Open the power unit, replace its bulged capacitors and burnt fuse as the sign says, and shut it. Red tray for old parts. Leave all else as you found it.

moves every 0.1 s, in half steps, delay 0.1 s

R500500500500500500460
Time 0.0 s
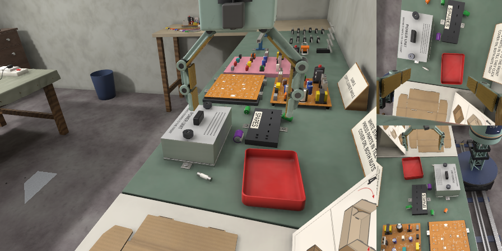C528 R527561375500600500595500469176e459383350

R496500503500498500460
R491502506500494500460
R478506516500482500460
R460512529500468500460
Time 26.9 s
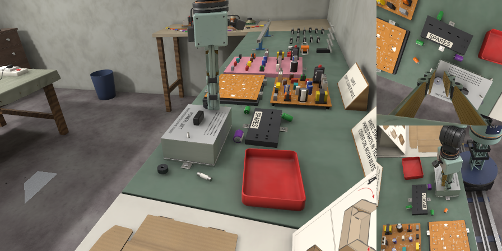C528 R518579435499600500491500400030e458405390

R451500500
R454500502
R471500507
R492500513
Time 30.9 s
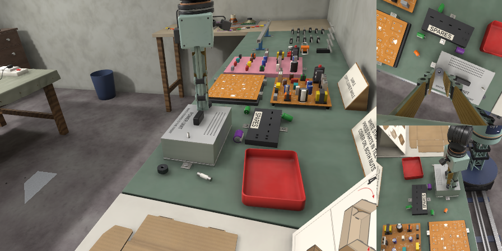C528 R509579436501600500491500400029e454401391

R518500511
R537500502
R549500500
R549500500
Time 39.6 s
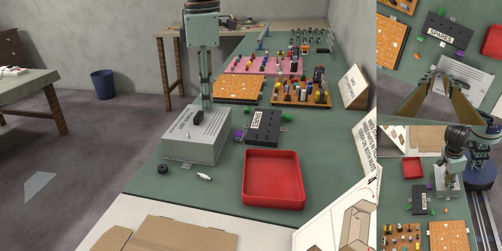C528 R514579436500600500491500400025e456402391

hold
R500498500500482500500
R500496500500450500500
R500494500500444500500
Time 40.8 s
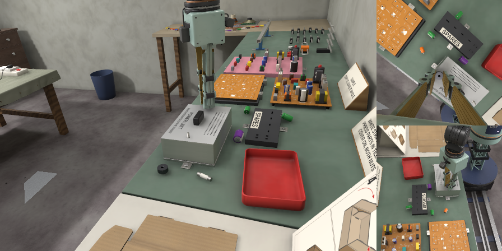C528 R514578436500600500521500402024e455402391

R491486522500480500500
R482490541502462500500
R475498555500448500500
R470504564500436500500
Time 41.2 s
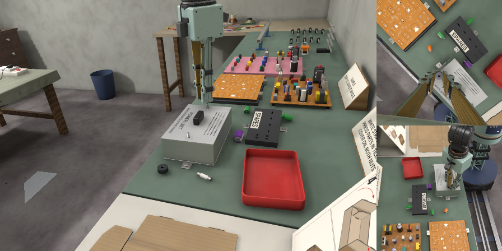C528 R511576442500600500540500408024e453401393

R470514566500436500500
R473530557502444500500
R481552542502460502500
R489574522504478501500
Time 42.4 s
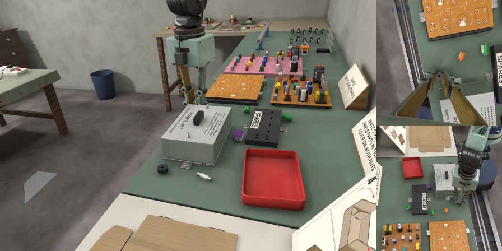C528 R505597457500600500579500439024e454417408

R500502500498500500512
hold
hold
hold
hold
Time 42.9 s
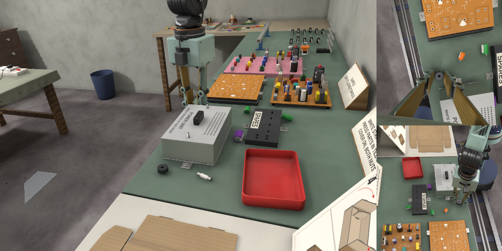C528 R505597457500600500579500439036e454418408

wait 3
R498496500
R498490500
R500472500
R502452500
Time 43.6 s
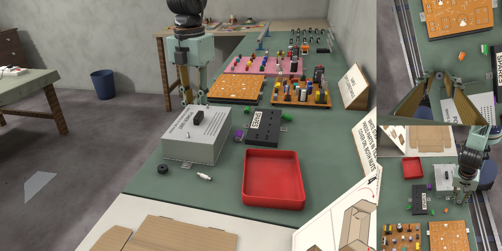C528 R504596457500600500579500439036e454417408

R502428498
R501414494
R501418480500496502500
R501434459500490502497
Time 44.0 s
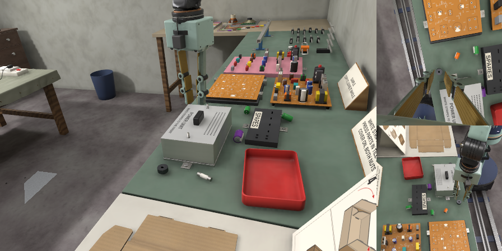C528 R505583456501600500579499439037e450407404

R505460432498484502500
R506478412498480502500
R506492400498478502500
R505494396498476500500
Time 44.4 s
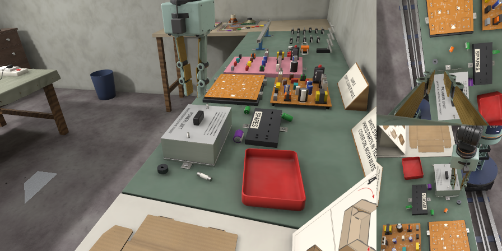C528 R505573443500600501585500448034e448397394

R504496400498478500500
R505500408498480500500
R505510430496484501500
R503520455496490501500
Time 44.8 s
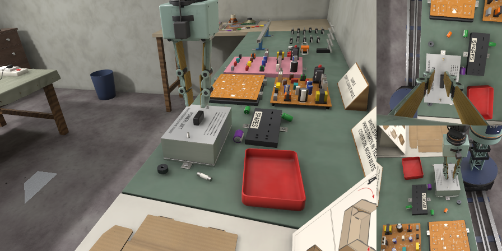C528 R506572422501600502593500462033e451391381

R501528480
R501530492496498501500
R500526500
R498518502
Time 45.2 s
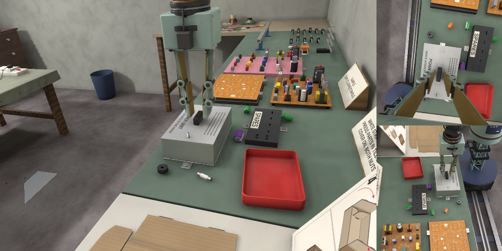C528 R507577416500600501594500467034e454393380

hold
R500502500
hold
R500500500500500500474
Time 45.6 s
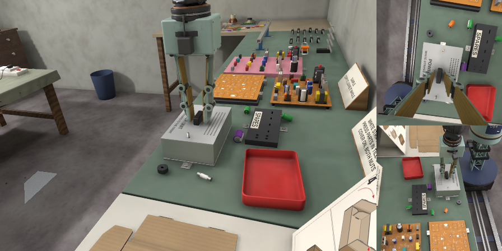C528 R507580416500600500594500467034e455395381

hold
hold
hold
hold
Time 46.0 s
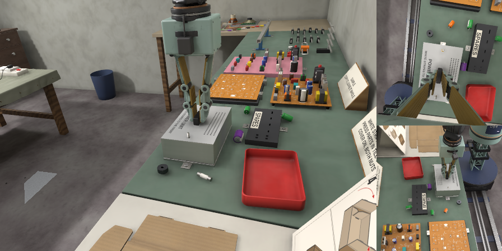C528 R507579416500600500594500467016e455395381

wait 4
R500496500
R500490500
R500484500
R500474500
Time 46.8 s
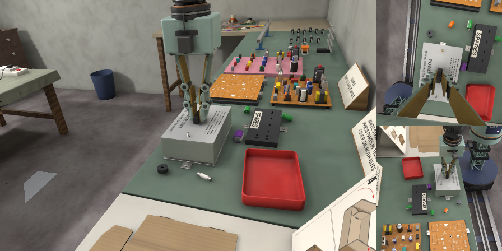C528 R507578416500600500594500467015e455394381

R500462500
R500444500
R502430500
R508424499
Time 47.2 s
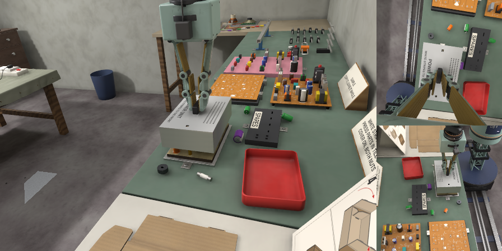C528 R507569416500600500594500467015e451389379

R518430497
R542450495500502502500
R568468495
R590488493500504500500
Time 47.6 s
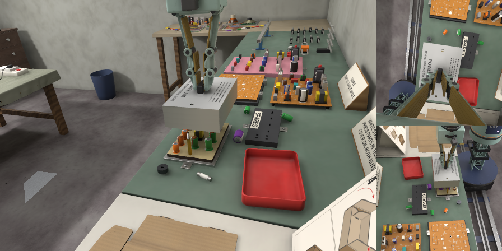C528 R512556415500600500594500466015e447383373

R602496491
R606500491501504496500
R608500490
R608500490501502496500
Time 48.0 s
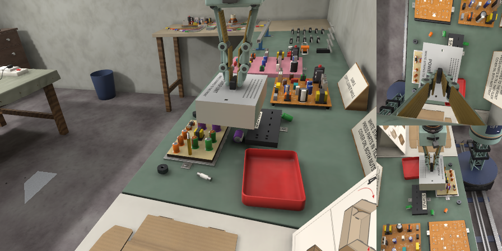C528 R533555414498600500593502464015e457391371

R608502490501504496500
R608502490
R606500489501504494500
R608500490
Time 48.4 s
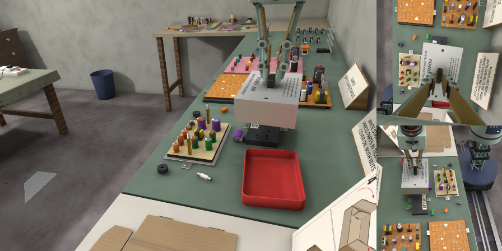C528 R556555411497600500593502462015e469402369

R606502491
R604506491499502496500
R594514493501504496500
R574534494
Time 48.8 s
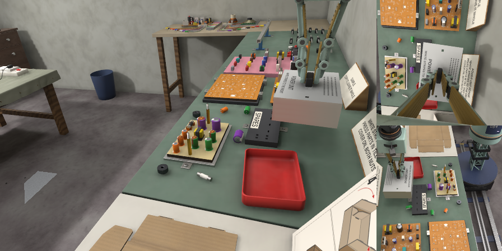C528 R578556409498600499592502461015e481417368

R550556496501502494500
R524570500
R508574501
R500564500
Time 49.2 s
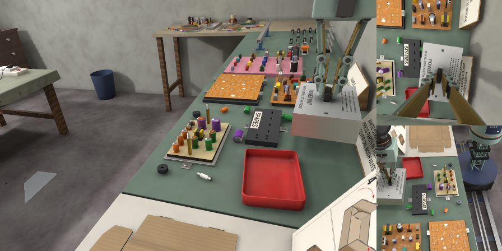C528 R587568408499600500591501459015e489431368

R498552502
R496540501
R498536500
R498528500
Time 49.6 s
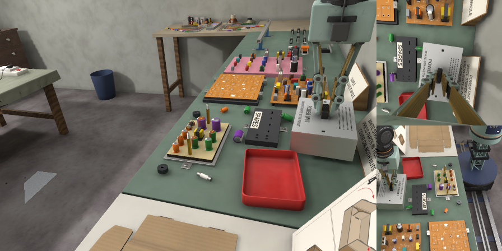C528 R587579408500600500591500459015e491436369

R500514502
R500504502
hold
hold
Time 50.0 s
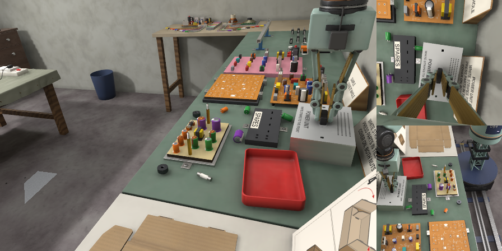C528 R587582409500600500591500459015e492438369

R500502500500500500519
hold
hold
hold
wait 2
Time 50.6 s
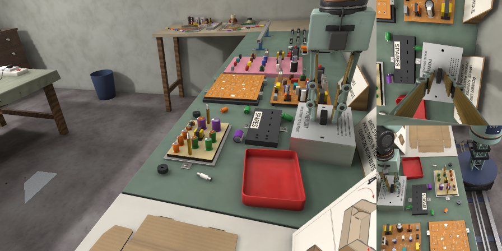C528 R587582409500600500591500459035e492439369

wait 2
R500494500
R500488500
R496470501500498500500
R490454502500496500500
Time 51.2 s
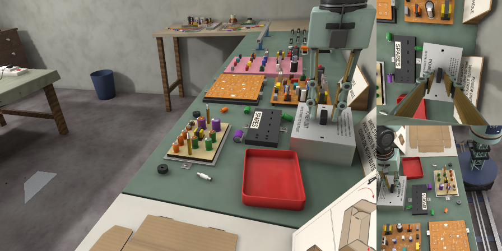C528 R587580409500600500591500459035e492438369

R473444507500486500500
R449452512500472500511
R424470521500458500500
R405486526498448502500
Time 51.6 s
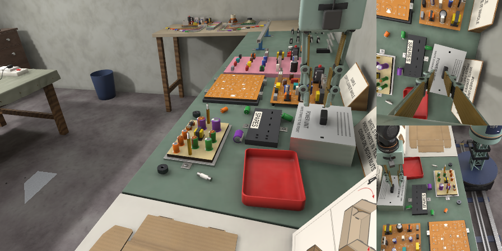C528 R579570411501600500596499473035e487427369

R393498528498444502500
R391500530498442502500
R391496528499442504500
R391498528499440504500
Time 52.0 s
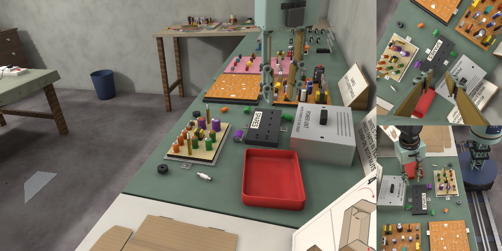C528 R557569417502600500599498514046e475412373

R393500528499442504500
R391500528499442504500
R391502530499442504500
R391500528499440504500
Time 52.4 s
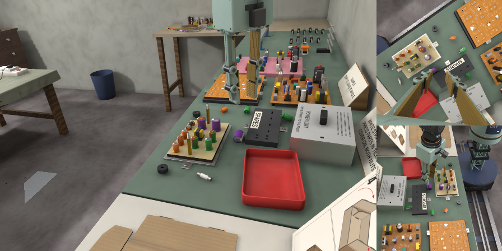C528 R535569422502600500584498554046e464402378

R391500528499440504500
R395500527499442504500
R401508526499446504500
R411518525499452504500
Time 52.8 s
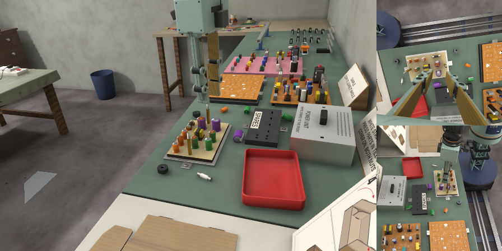C528 R512570428502600500554499584046e452394383

R434544519499466504500
R461566510501480504500
R485574505501490504500
R496568501
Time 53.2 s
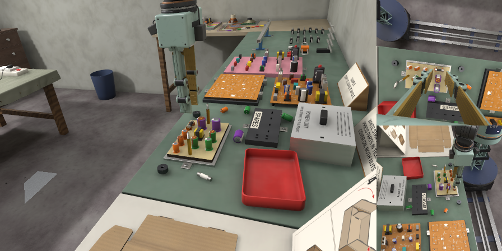C528 R500580432501600499533500594046e448395390

R500552500
R502538500
R500522500
R500512500502500500481
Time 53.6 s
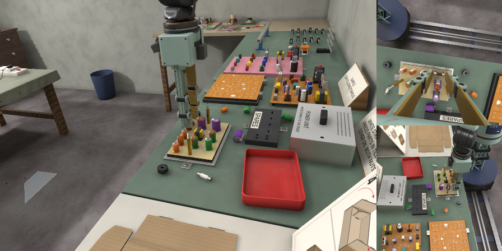C528 R500590432500600500533500594046e454403394

R500506498
hold
hold
hold
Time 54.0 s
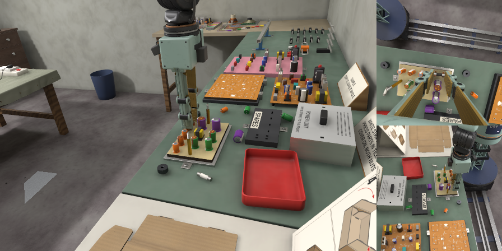C528 R500591432500600500533500595037e454404394

hold
R500500500
R500498500
R500492500
R500484500
R500470500
R502460500
R505456493
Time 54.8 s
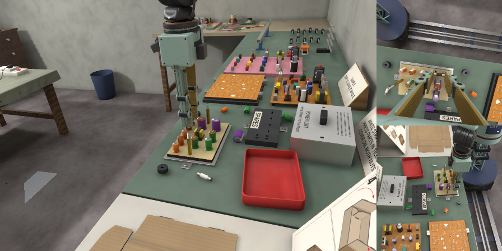C528 R500588432501600500533499594037e453402393

R513452482
R528458461
R545472440
R558488422
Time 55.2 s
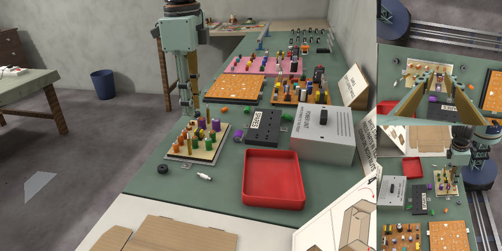C528 R503578428501600500533499595037e451395388

R563496415
R566500410
R566500410
R566500410
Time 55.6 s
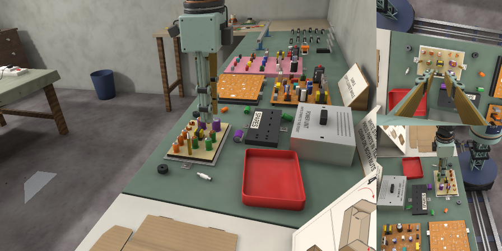C528 R515577411499600501533499594037e459395375

R565500412
R565502412
R563504415
R555520426
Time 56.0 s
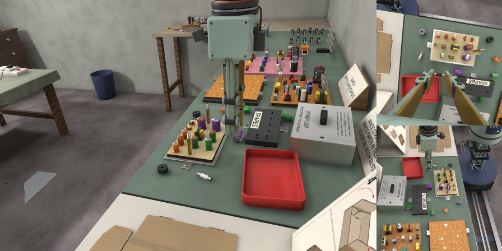C528 R529577392499600501533499594037e467396363

R545536440
R528558463
R513570482
R504566497
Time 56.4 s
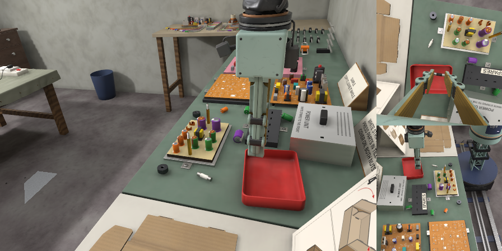C528 R539583379499600501533499594037e475402355

R500548500
R498526502
R498514500
hold
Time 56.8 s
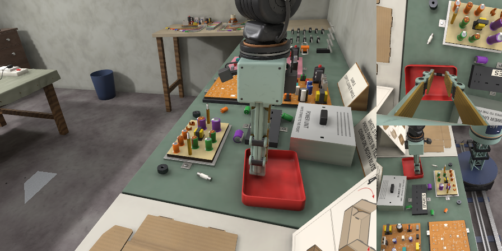C528 R539594378500600500533500595037e480409357

hold
hold
R500500502500500500510
hold
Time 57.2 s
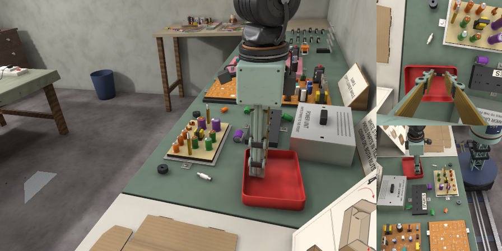C528 R539595378500600500533500594037e480410357

hold
hold
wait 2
R500496500
R500490500
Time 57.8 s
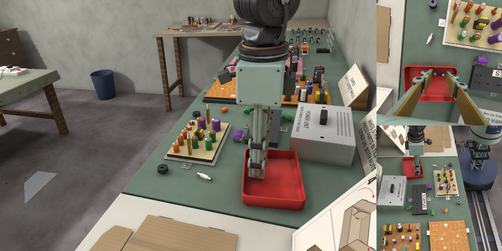C528 R539595378500600500533500594047e480410357

R500472500500502500500
R498454498500504500500
R492446499500514500500
R486450498500526502500
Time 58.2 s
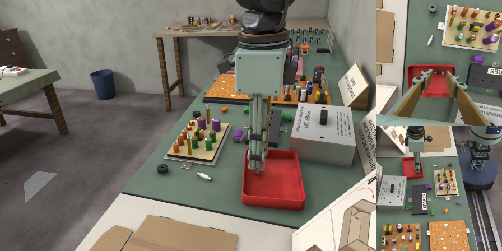C528 R539588378501600500535499594047e478406356

R475468498498544502500
R467484497498556502500
R464496500500562502500
R463500498500566500500
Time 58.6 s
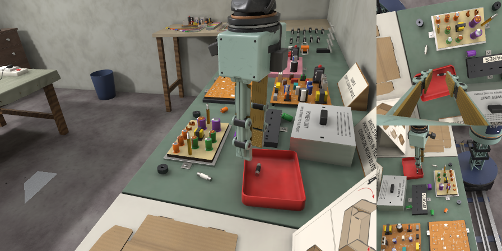C528 R533582378500600500564500577047e472399355

R463500498500568500500
R459500499500566502500
R461500498500566502500
R461500498498566502500
